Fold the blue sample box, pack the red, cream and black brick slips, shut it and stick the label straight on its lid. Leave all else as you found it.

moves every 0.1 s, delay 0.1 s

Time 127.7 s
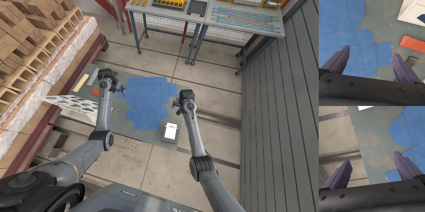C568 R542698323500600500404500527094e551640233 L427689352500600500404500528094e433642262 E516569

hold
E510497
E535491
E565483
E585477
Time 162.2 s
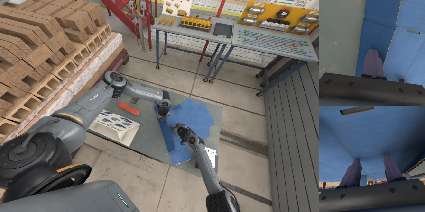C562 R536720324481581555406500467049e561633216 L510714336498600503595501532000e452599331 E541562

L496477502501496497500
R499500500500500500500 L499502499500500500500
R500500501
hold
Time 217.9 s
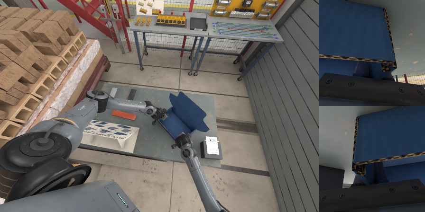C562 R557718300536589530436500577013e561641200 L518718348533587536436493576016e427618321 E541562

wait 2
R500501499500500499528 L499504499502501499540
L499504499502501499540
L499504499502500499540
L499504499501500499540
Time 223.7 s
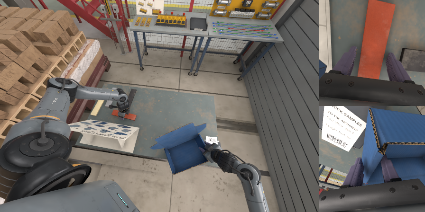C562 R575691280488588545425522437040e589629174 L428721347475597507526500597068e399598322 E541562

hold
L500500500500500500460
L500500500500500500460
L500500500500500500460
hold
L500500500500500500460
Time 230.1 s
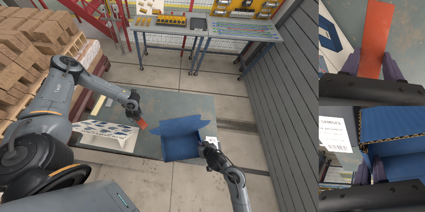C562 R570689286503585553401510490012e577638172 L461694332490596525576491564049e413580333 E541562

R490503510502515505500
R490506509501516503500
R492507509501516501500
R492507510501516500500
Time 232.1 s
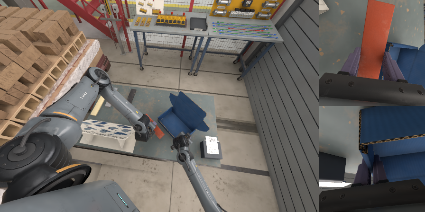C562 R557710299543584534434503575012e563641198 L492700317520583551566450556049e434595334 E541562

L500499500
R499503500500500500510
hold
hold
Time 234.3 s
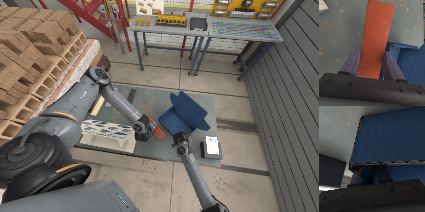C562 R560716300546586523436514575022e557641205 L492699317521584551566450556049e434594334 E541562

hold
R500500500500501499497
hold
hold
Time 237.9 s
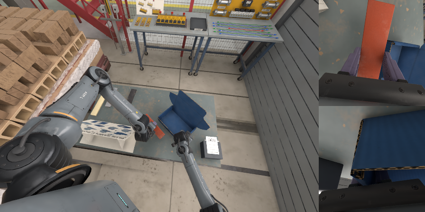C562 R560718302544586525434512574019e556641205 L492699317521584551566450556049e434595334 E541562

R502509498
R502510498
R501511498500500495500
R501512498
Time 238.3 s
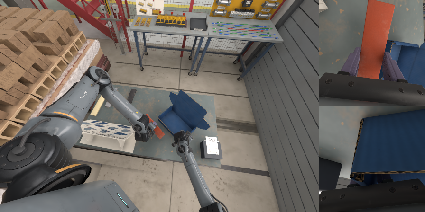C562 R560718302544586524434513574022e555641206 L492700317521584551566450556049e434595334 E541562

R501513498
R501514498
R501515498
R501516498
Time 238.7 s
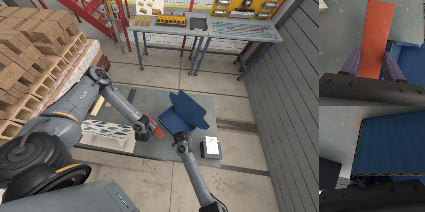C562 R560719302544586524434513574022e555641206 L492700317521584551566450556049e434595334 E541562

hold
R501516498
hold
hold
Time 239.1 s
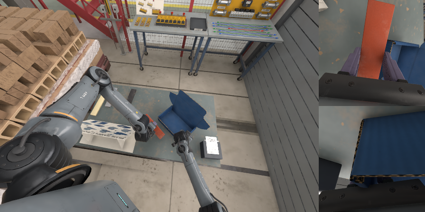C562 R560719302544587524433513573022e555641206 L492700317521584551566450556049e434595334 E541562

hold
hold
hold
R503511500
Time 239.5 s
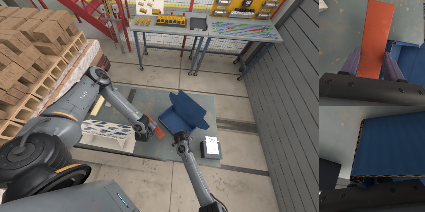C562 R560719302543587524433513573022e555641206 L492700317521584551566450556049e434595334 E541562

R505506503501502495500
R505501503
R504496502
R502496501
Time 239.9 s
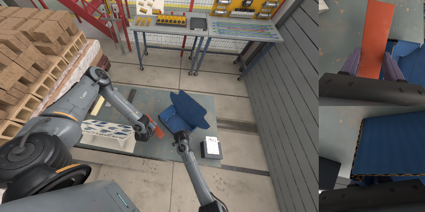C562 R561718303545586523434514574022e555640207 L492699317521584551566450556049e434595334 E541562

hold
hold
hold
R500500500
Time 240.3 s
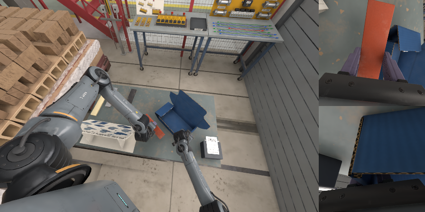C562 R561717303547585524435515574022e556640208 L492699317521584551566450556049e434594334 E541562

hold
R500500499
hold
hold
hold
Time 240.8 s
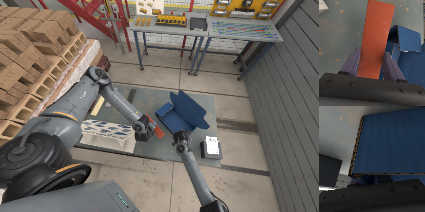C562 R561717303547585524435515575022e556640207 L492699317521584551566450556049e434594334 E541562

R499503501503500502500 L497510498493500508500e498512496
R499505502505500504500 L493519497487500516500
R500504500504500503500 L491521496485499519500
R501504500 L491521496484499519500
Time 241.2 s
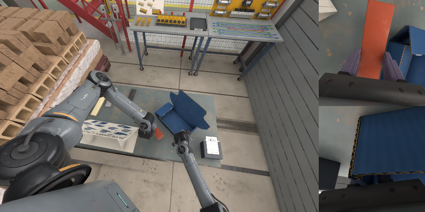C562 R561718304544585528435509575022e556641205 L489706315504593537573472562049e437600331 E541562

L491525496485499517500
L493529497488499515500
L496527497493500509500
L499521499
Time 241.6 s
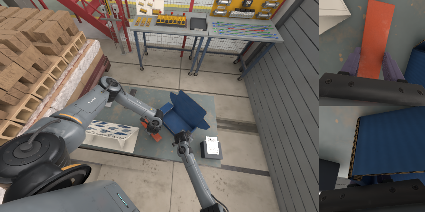C562 R561718304544585528435508575022e556641205 L487718314483597520576500565049e446606328 E541562

L499512500
hold
hold
R501503499500500499478 L500502500500500500518
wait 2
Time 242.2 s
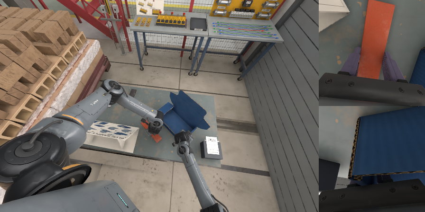C562 R561718304543586528435508575022e556641205 L486721314483597519576500565049e446608328 E541562

hold
R501503499
R502503498499500498500
L500496500
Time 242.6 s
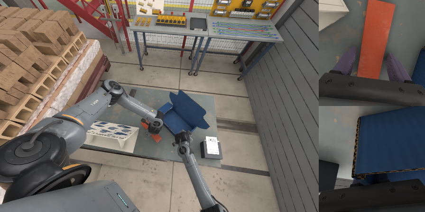C562 R560718304542586530434506575015e556641204 L486721314483597520576500565067e446608327 E541562

R502506497 L500477500e498486507
R502509497 L501457501500499499500e493476512
L504451508497493497500e484473514
L506456514492486495500
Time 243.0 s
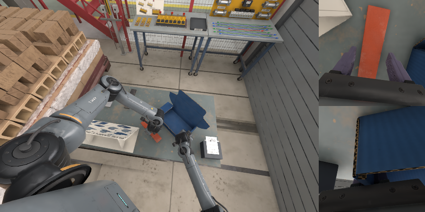C562 R560718304540586532434504575014e556642203 L487711314484597520576499565067e445602330 E541562

L510469522489479491500
L513482527486474489500
L515489529485472488500
L516490530485472487500
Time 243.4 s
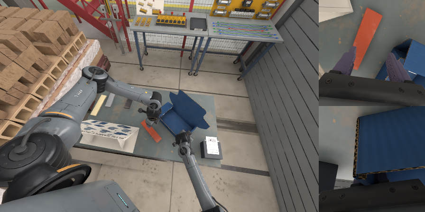C562 R560718304540586532434503575014e557642203 L492696325495600497548505587067e430593334 E541562

L516490530485472487500
L517491531485472487500
L517494531486472487500
L516498532486472487500
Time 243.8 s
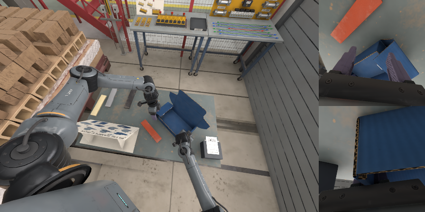C562 R560718304540586532434503575014e557642203 L500692338520595478510521597067e422593333 E541562

L516502533485472487500e497509496
L517505533485472487500e501512496
L517506534486472487500
L515506532487474488500
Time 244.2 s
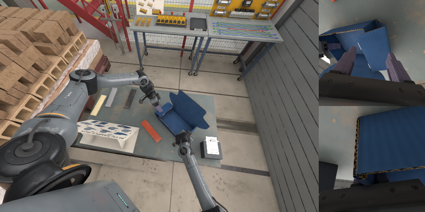C562 R560718304540586532434503575013e557642203 L508693353549583472475544587067e423598331 E541562

L509504519492484493500
L503502505
L500501500500499499500
hold
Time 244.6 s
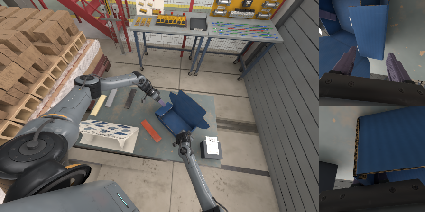C562 R560718304540586532433503575013e557642203 L511694361561575475464555576067e423602330 E541562

hold
hold
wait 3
L500500498
hold
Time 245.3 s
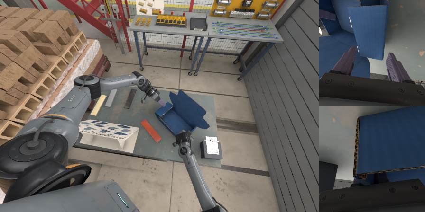C562 R560718305540586532433503575013e556642203 L511694360562575476464555576067e423602329 E541562

hold
L499500500
L499508500500500500483
L500522499
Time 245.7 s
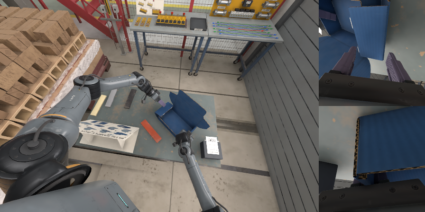C562 R560718304540586532433503575013e557642203 L511695360562575476464555576067e424602329 E541562

L502528496
L502524496
L503514495501500501500
L507503491501499501500
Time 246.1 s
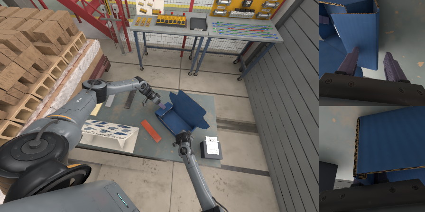C562 R560718305540586532433503575013e556642203 L512705359561575476464554576050e429607328 E541562

L509498489503498503500
L508498489507496506500
L508498490509495508500
L508499489509495509500
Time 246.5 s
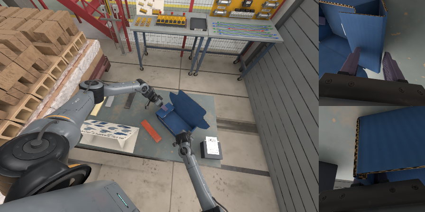C562 R560718304540586532433503575013e557642203 L516704355556581486456544578050e424607327 E541562

L510499487509495508500
L512498485509495508500
L510497487509495508500
L509497490509496507500e508498502
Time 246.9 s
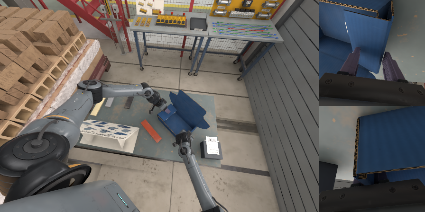C562 R560718305540586532433503575013e556642203 L520703349547588500446529579051e424607327 E541562

L506500493508496506500
L503505496506497505500
L499511498506497504500
L499514500508497502500
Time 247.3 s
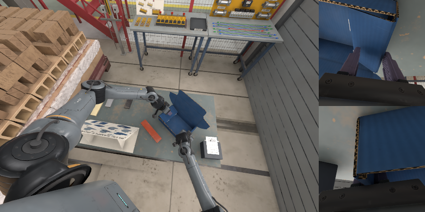C562 R560718304540586532433503575013e556642203 L522705348538591514439513578051e428608327 E541562

L498518500511497500500
L497520501513496499500
L497516501511496499500
hold
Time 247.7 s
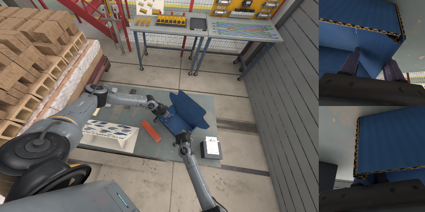C562 R560718305540586532433503575013e556642203 L522712348538587531435501576051e428613324 E541562

L498502500502499500497
L499501500501500500509
L499501499500500500500
hold
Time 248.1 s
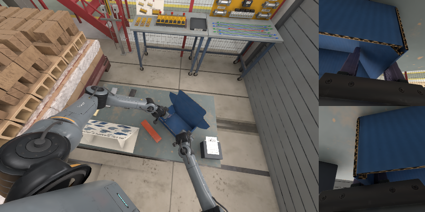C562 R560718305540586532433503575013e556642203 L521713348538587533434500575050e428613324 E541562

hold
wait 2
L499502503501500501490
L497504505503500502490
L496505506504500503490
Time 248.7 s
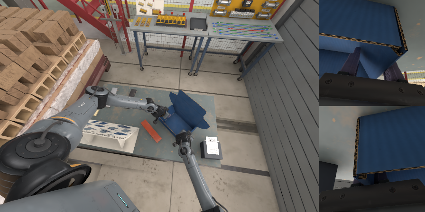C562 R560718305540586532433503575013e556642203 L521713349536586535434497575050e428614324 E541562

L494505506504500504500
L494504506503500503478
L494504506503500503500
L495505504504500503500
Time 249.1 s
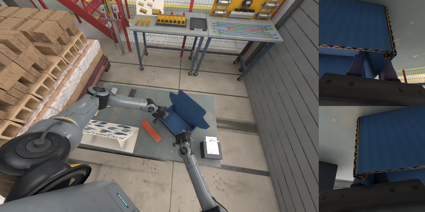C562 R560718305540586532433503575013e556642203 L519715352533586539435491575024e429614324 E541562

L497504502503500503500
L497503501502500502500
hold
hold
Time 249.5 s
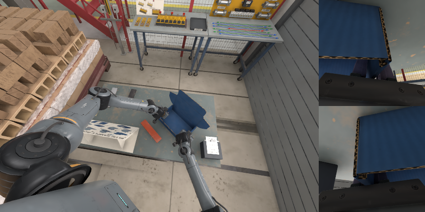C562 R560718305540586532433503575013e556642203 L518716353530586542435486575022e430615323 E541562

L498501500500500501497
hold
hold
hold
L498501501500499500497
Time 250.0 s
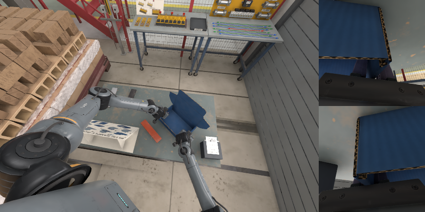C562 R560718305540586532433503575013e556642203 L518716352530586542435486575020e431615323 E541562

hold
L497501502501500501497
L497502502501500501500
L497503502
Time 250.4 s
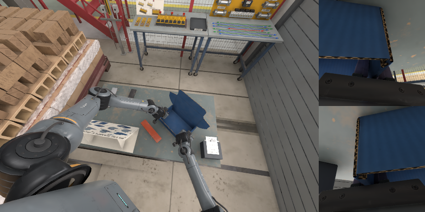C562 R560718305540586532433503575013e556642203 L518716352531586541435487575018e430615323 E541562

L497505502
L497508502
L497510502e507502499
L497512501
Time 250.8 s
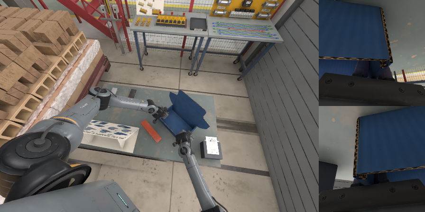C562 R560718305540586532433503575013e556642203 L519717352531586541435488575018e431615323 E541562

L496514501
L496515501
L496514501
hold
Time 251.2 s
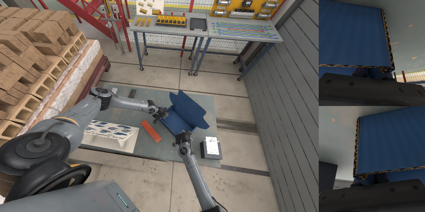C562 R560718305540586532433503575013e556642203 L519718352531586540435488575018e431615323 E541562

hold
L496513501502500502504
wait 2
L496514501
L496515501
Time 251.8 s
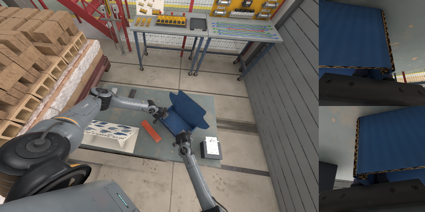C562 R560718305540586532433503575013e556642203 L518719353530586540435488575022e432616323 E541562

L497515500
L498515500
hold
L498516500
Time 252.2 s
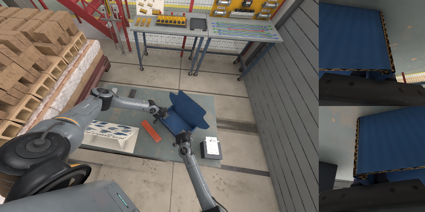C562 R560718305540586532433503575013e556642203 L518719352529587540435487575022e433616323 E541562

hold
hold
L498511500
L499506500
L499500501
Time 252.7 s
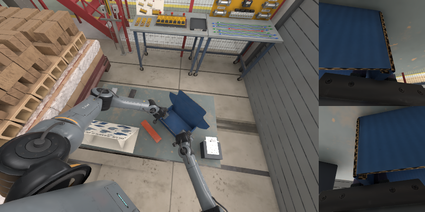C562 R560718305540586532433503575013e556642203 L518719352528587540435487575022e433616323 E541562

L499495501
L499495501
hold
hold
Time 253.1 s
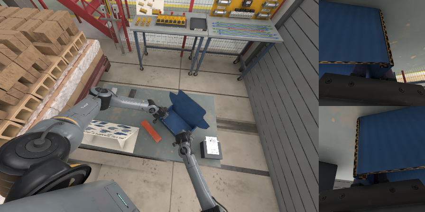C562 R560718305540586532434503575013e556642203 L518717353529586541435486575022e431615323 E541562

hold
R502509495496501495510 L499500500501500500540
R502509495496501495509 L499500500501500500540
L499500500500500500540
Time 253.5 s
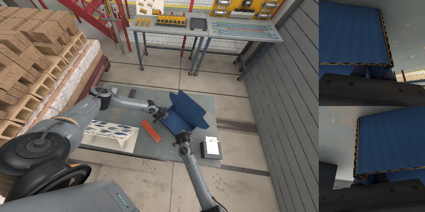C562 R560718305540586532433503575013e556642203 L518717353530586542435486575022e431615323 E541562

L499500500500500500540
R501508497498501496500 L499500499500500500537
R501507497 L500501498
hold
